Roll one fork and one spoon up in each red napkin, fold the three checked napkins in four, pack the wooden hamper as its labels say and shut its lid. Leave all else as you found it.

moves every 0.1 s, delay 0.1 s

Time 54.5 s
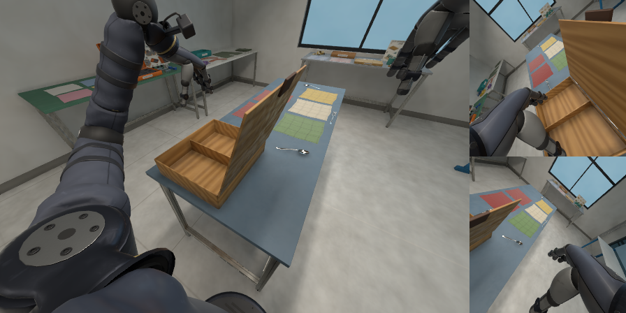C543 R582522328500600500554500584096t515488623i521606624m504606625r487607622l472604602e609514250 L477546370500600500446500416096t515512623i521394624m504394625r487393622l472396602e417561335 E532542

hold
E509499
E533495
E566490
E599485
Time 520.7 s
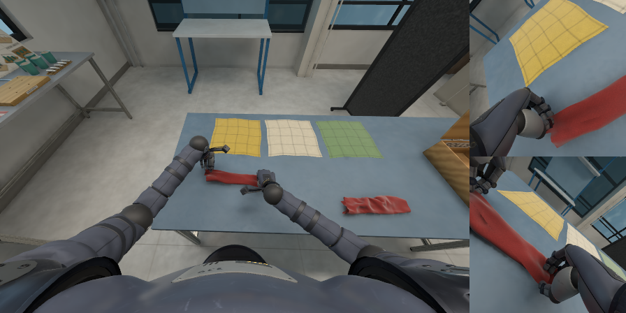C555 R535674336500599514502486599020t515531623i521565624m504566624r488562622l473565610e596623251 L475669352499593463497463407000t515457622i521443625m504444625r488448622l472446609e431619280 E500554

R501501502502500500500t500502500i500498500l500499500e501500499
Rt500502500m500499500r500499500e500500499
R500501501501501500500i500499500m500499500l500498500
Rt500502500i500498500m500499500r500498500
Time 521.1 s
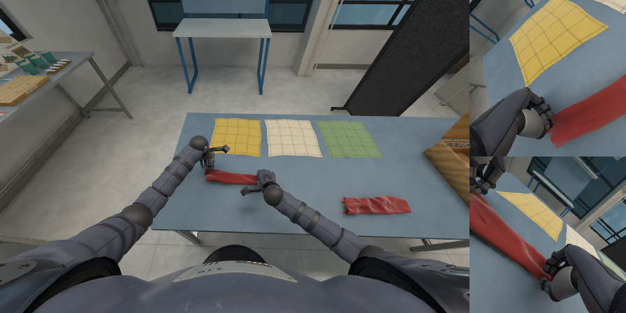C555 R535675336500599517502483599013t516536622i521562624m504564624r488562622l473564610e596623251 L475669352499593462497462407000t515457622i521443625m504444625r488448622l472446609e431619280 E500554

R501501502m500499500l500498500
R501500502m500499500r500498500
R501500502t500502500i500499500m500499501l500498500
R500500502i500499500
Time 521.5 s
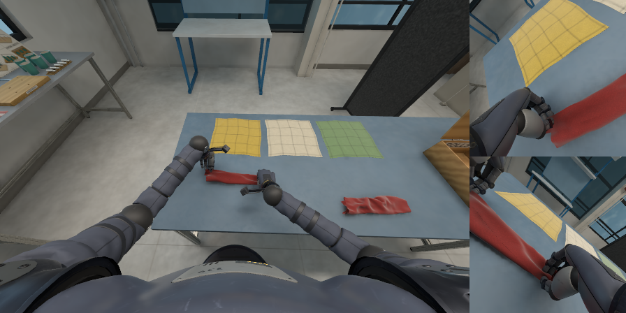C555 R536675337500598517503483598009t516537622i521560624m504562624r488560622l473562610e596623251 L475669352499593462497462407000t515457622i521443625m504444625r488448622l472446609e431619280 E500554

R500500502i500498500m500499500r500499500
R500500502t500502500m500498500r500498500l500499500
R500500502t500502500i500498500l500499500
Rr500498500l500498500
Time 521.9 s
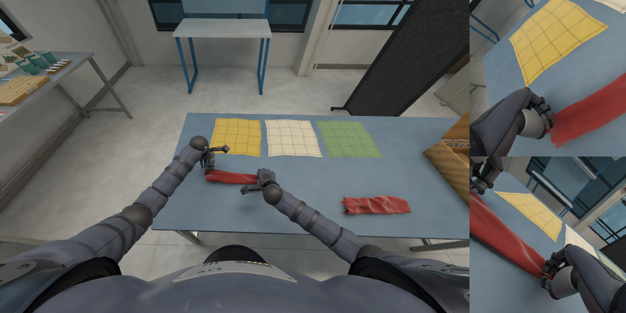C555 R536675338500598517503483598006t516538622i521559624m504561624r488558622l472560610e595623252 L475669352499593462497462407000t515457622i521443625m504444625r488448622l472446609e431619280 E500554

Rt500503499i500498499m500498500
Ri500498499r500498500l500498500
hold
hold
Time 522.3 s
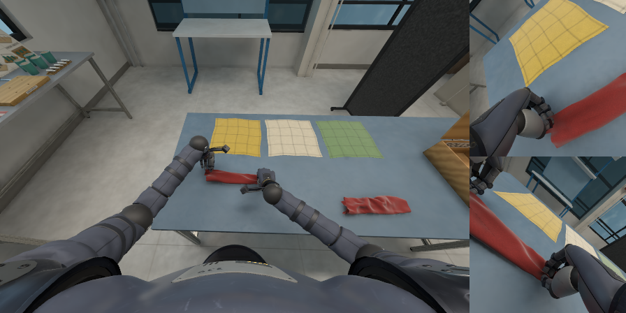C555 R536674338500598517503483598002t516541621i521557624m504558624r488555622l472558610e595623252 L475669352499593462497462407000t515457622i521443625m504444625r488448622l472446609e431619280 E500554

hold
Rt500501500i500499500
hold
R500499500m500499500
R500497500498500500500t500501500i500498500
R501495501496500500500l500499500
R500494502495500500500t500502500r500499500
R500493502495500500500i500498500m500499500
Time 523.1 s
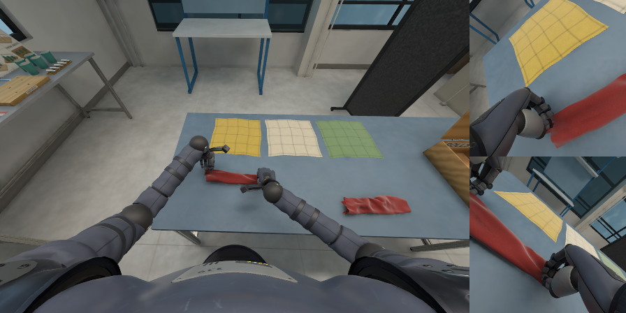C555 R536673338500599515503485599000t516541622i521556624m504557624r488555622l472557610e595623253 L475669352499593462497462407000t515457622i521443625m504444625r488448622l472446609e431619280 E500554

R500491501495500500500r500499500l500499500
R500491501494500500500t500503499i500497499m500498500r500499500
R500490502494500500500r500498500l500498500
R500490502493499500500i500497499
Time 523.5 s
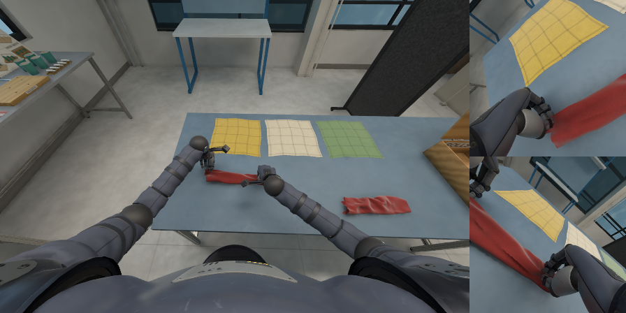C555 R536670338500600507503493600000t516542622i521556625m504556624r488554622l472556610e596622256 L475669352499593462497462407000t515457622i521443625m504444625r488448622l472446609e431619280 E500554

R500490504494499500500
R500491505494500500500
R500491506494500500500
R500492506495500500500
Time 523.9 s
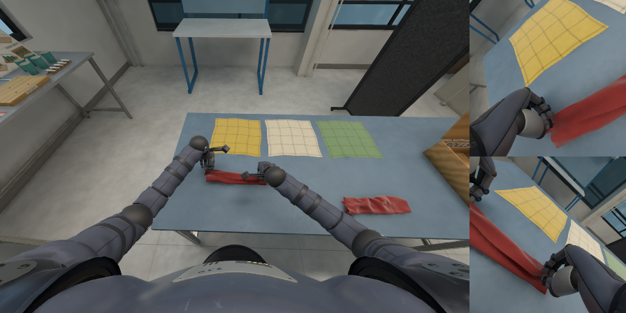C555 R536666339500600498502502600000t516542622i521556625m504555624r488552622l472554610e595620261 L475669352499593462497462407000t515457622i521443625m504444625r488448622l472446609e431619280 E500554

R500493505496500500500
R500496503
hold
R499499500
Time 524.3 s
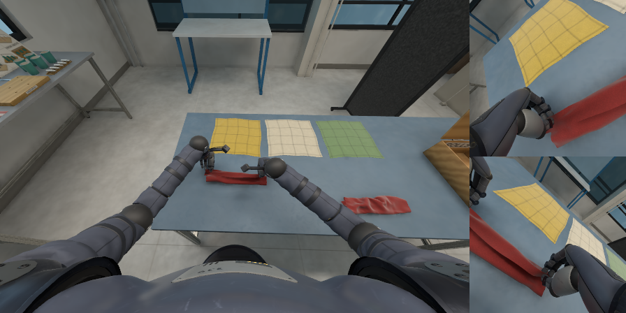C555 R536663341500600492502508600000t516542622i521556625m504555624r488552622l472554610e594619265 L475669352499593462497462407000t515457622i521443625m504444625r488448622l472446609e431619280 E500554

hold
hold
L500500500501500500500
L500500500502500500500t500497499i500504499m500501500r500499500l500498500
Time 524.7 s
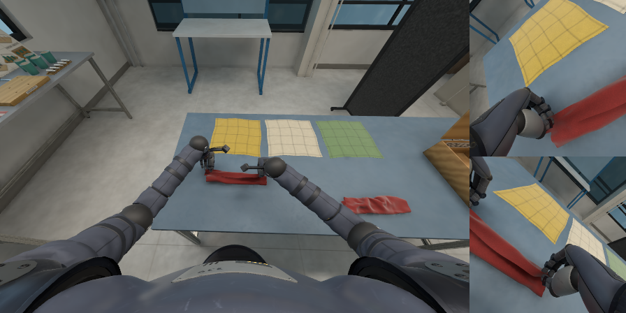C555 R536663341500600492502508600000t516542622i521556625m504555624r488552622l472554610e594619265 L475669352499593462497462407000t515457622i521443625m504444625r488448622l472446609e431619280 E500554

L500500500503500500500t500504501i500499500m500497500r500494500l500494500
L500500500504500500500t500510502i500496501m500495501r500492500l500493500
L499500500504500500500t500514502i500492501m500492501r500489500l500490500
L499499500503500500500t500508501i500496500m500496500r500495500l500494500
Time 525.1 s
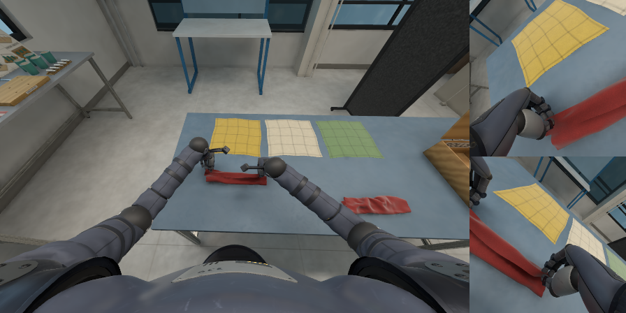C555 R536663341500600492502508600000t516542622i521556625m504555624r488552622l472554610e594619265 L475669352499594466497466406004t515461623i521442625m504442625r488443622l472441609e430620278 E500554

R501500501499500500500 L500495500504500500500t500507500i500495500m500495500r500494500l500493500
R501499503497500500500 L501491498507500500500t500503500i500498500m500498500r500497500l500497500
R501497505496500500500 L501488497509500500500t500505500i500495500m500495500r500494500l500495500
R501496505496500500500 L500488496510500500500r500497500
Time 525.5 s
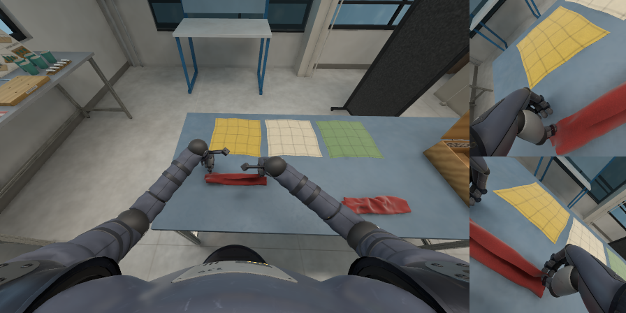C555 R536663342500599490502510599000t516542622i521556625m504555624r488552622l472554610e594619266 L475667352499596473497473404021t515471624i521435626m504435625r488435622l472433609e429621275 E500554

R501496505496500500500 L499489495511500500500t500506500i500494500m500494500r500495500l500494500
R501496505496500500500e499495511 L500491493512500500500t500503500i500497500m500497500r500497500l500497500
R501496506495500500500 L501493492512500500500t500505500i500495500m500495500r500495500l501495500
R501497506495500500500 L502494490512500500500i500497500m500497500
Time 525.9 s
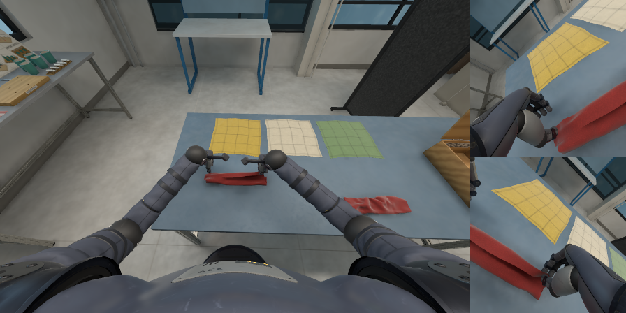C555 R536661344500599484502516599000t516542622i521556625m504555624r488552622l472554610e593618270 L475662351499599490497490401032t515476624i521430625m504430625r488429622l472427609e425623269 E500554

R501497506496500501500 L502495489511500499500t500505500i500495500m500495500r500495500l500495500
R501497505496500500500 L502496489511500499500i500497500m500497500l500497500
R501497504496500500500 L502498490510500500500t500504500i500496500m500496500r500496500l500496500
R500498503497500500500 L502500491507500500500t500503500l500498500
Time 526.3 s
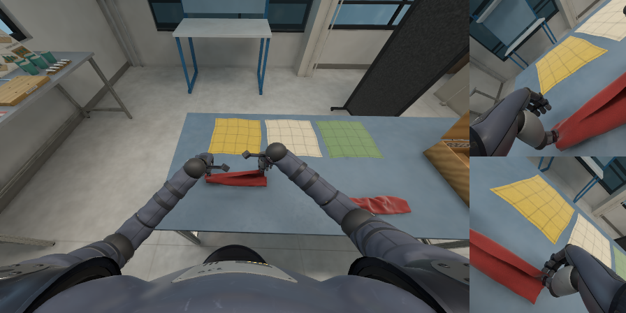C555 R537660346499597478502522597000t516542622i521556625m504555624r488552622l472554610e591616274 L475660348500600505497505400040t515481624i521425625m504425625r488425622l472422609e421625259 E500554

R500499502 L501500495504500500500
hold
hold
hold
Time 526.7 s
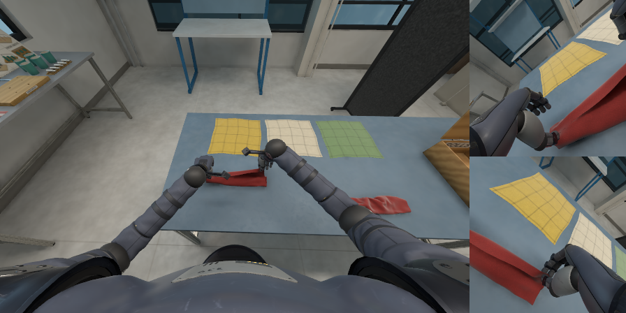C555 R537659347500597474502526597000t516542622i521556625m504555624r488552622l472554610e591616276 L476660345500599514497514401047t515484624i521422625m504422625r488422622l472420609e420626255 E500554

L501500499t500499500i500501500m500501500r500501500
L503499497502500500500l500501500
L506498495504500500500t500497500i500503500m500503500r500503500l500503500
L508498493505500500500t500495500m500501500
L510498493507500500500t500497500i500503500m500503500r500503500
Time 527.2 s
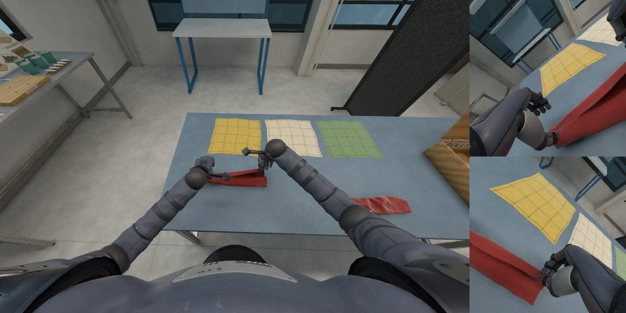C555 R537659347500597474502526597000t516542622i521556625m504555624r488552622l472554610e591616276 L477659344500599517497517401044t515483624i521424625m504424625r488423622l472421609e421626253 E500554

L513499493508500500500t500497500m500501500l500502500e504503490
L515499493508500500500t500495499i500503499m500502499r500503500l500503500e506504490
L516499495508500500500t500499500i500501500m500501500
L517500495508500500500t500496499i500503500m500502500
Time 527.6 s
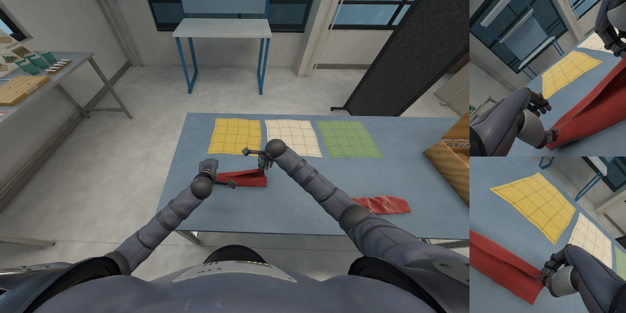C555 R537659347500597474502526597000t516542622i521556625m504555624r488552622l472554610e591616276 L482658342500596527497527404036t515478624i521427625m504426625r488426622l472424609e423628249 E500554

L518501497507500500500t500501500i500499500m500499500
L519503498505500500500t500495500i500502500m500501500
L519505501t500502500i500499500
L519507503t500503500
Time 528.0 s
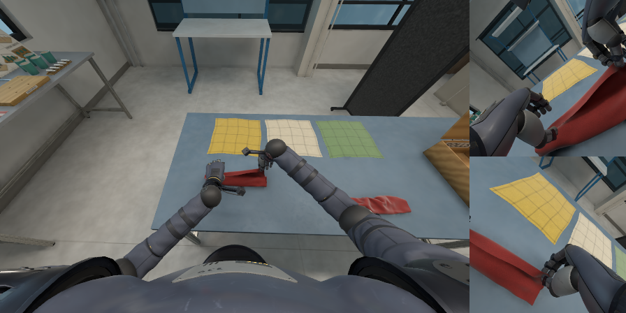C555 R537659347500597474502526597000t516542622i521556625m504555624r488552622l472554610e591616276 L490659341501593537497537407033t515476624i521428625m504427625r488428622l472426609e429630246 E500554

L519509504i500499500
L518510503
L516510503
L513508504
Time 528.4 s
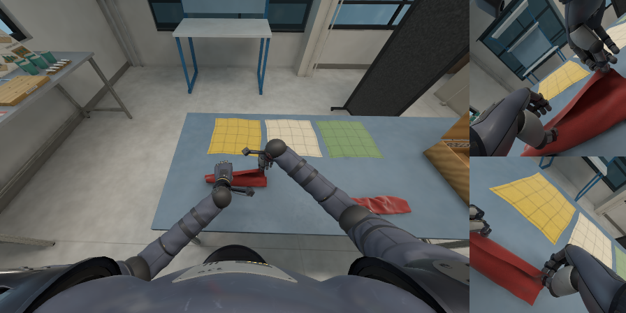C555 R537659347500597474502526597000t516542622i521556625m504555624r488552622l472554610e591616276 L497662342500593537497537407036t515478624i521428625m504428625r488428622l472426609e437631247 E500554

L507505507
L502502510
L500500512
L500501512e500498511
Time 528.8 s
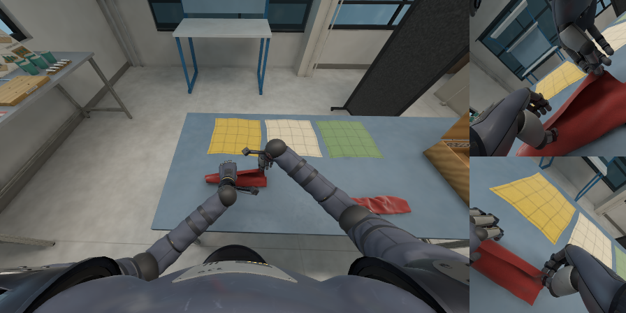C555 R537659347500597474502526597000t516542622i521556625m504555624r488552622l472554610e591616276 L502665344500593537497537407036t515479624i521428625m504428625r488428622l472426609e440631249 E500554

L500501511
L499500509
L497499505
L493499502
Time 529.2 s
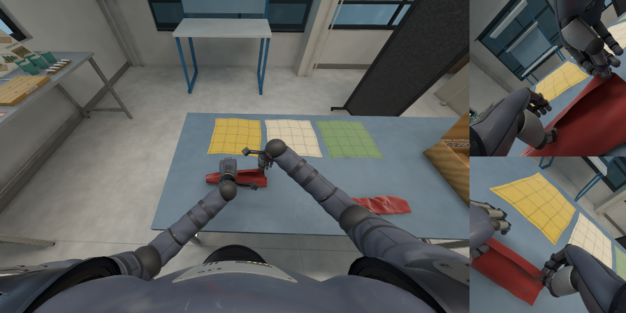C555 R537659347500597474502526597000t516542622i521556625m504555624r488552622l472554610e591616276 L502665349500593537497537407036t515479624i521428625m504428625r488428622l472426609e441631253 E500554

R500499500 L488499501
L484498500
L482498500
R500500500 L483499500
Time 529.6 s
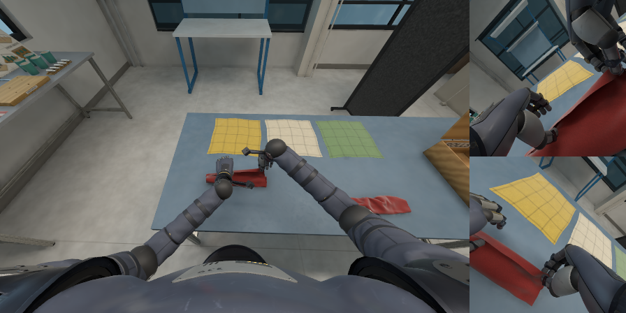C555 R537659347499597474502526597000t516542622i521556625m504555624r488552622l472554610e591616276 L497665350501593537497537407036t515479624i521428625m504428625r488428622l472426609e438630253 E500554

L484499500
L485499500
L485499500
L486499499e486497499
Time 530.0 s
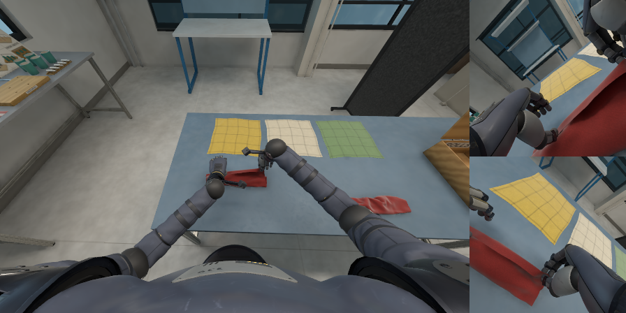C555 R537659347499597474502526597000t516542622i521556625m504555624r488552622l472554610e591616276 L490664350501593537497537407036t515479624i521428625m504428625r488428622l472426609e432630252 E500554

L486500499
L488500500
L489500500
L489499499
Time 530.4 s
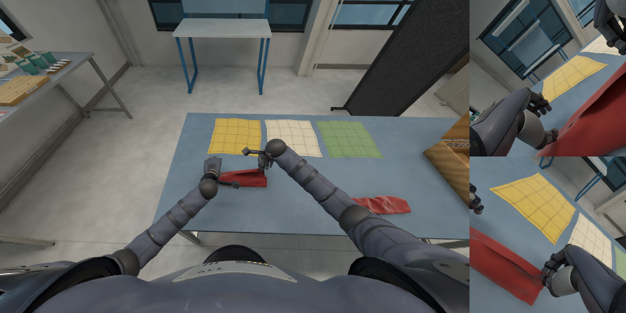C555 R537659347500597474502526597000t516542622i521556625m504555624r488552622l472554610e591616276 L485664350501593537497537407036t515479624i521428625m504428625r488428622l472426609e427629251 E500554

L490500499
L492500499
hold
hold
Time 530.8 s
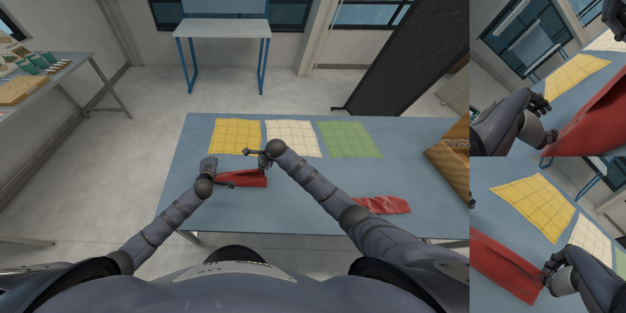C555 R537659347500597474502526597000t516542622i521556625m504555624r488552622l472554610e591616276 L480664350501593537497537407036t515479624i521428625m504428625r488428622l472426609e424628250 E500554

hold
hold
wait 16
R500501502499500500500 L499503502
R501502504498500500500 L498505505
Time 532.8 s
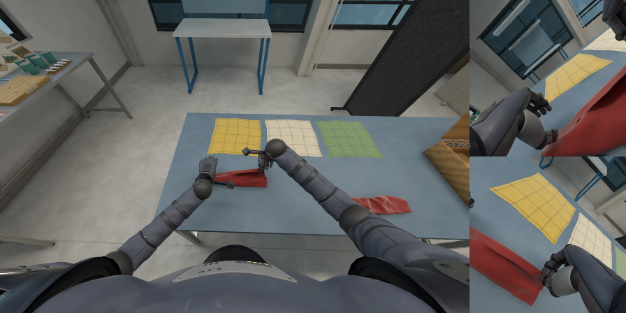C555 R537659347500597474502526597000t516542622i521556625m504555624r488552622l472554610e591616276 L480664350501593537497537407036t515479624i521428625m504428625r488428622l472426609e423628250 E500554

R501502505498500500500 L498504506499500499500
R500502506497500500500 L499503505498500500500
R500503507497500500500 L499503504497500500500
R500504507497500500500 L499502504495500500500
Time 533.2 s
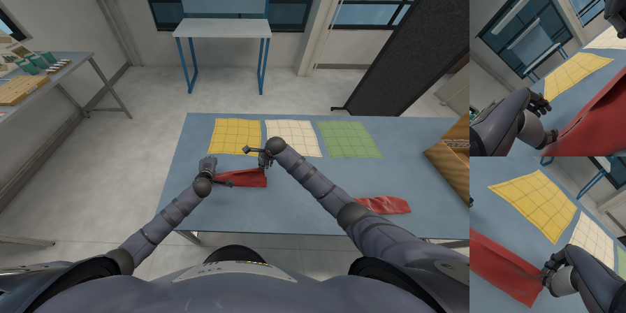C555 R537660348500596472502528596000t516542622i521556625m504555624r488552622l472554610e589615278 L479666352501593536498536407036t515479624i521428625m504428625r488428622l472426609e424628252 E500554

R501505507497500500500 L499502504495500500500
R501505508497500500500 L500501503495500500500
R500505508497500500500 L500501503495500500500
R500506507496500500500 L500501503495500500500
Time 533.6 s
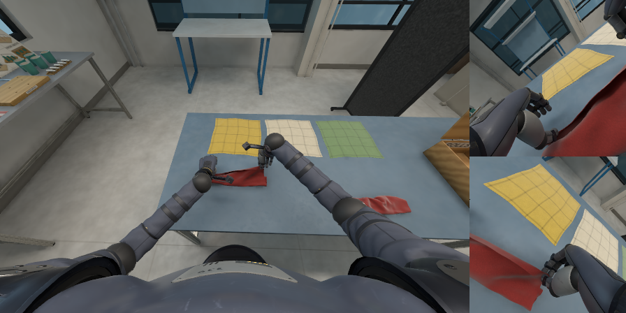C555 R537662352499594466502534594000t516542622i521556625m504555624r488552622l472554610e587614281 L479667353501596529498529404036t515479624i521428625m504428625r488428622l472426609e424627255 E500554

R501506507497500500500 L499501503494500500500
R501506508498500500500 L499501503494500500500
R500507507498500500500 L499501504495500500500
R500508506 L500501504495500500500
